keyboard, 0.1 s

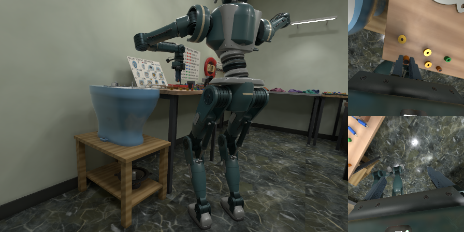R 487 -179 1466, 0 100 0, 94 0 33, 110. L 27 -29 1285, 0 100 1, 55 -1 83, 16. Base. Camera 846, 1 18 98, 100 -5 0

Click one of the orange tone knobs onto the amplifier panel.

L> a19 r10 s3 q2 x16
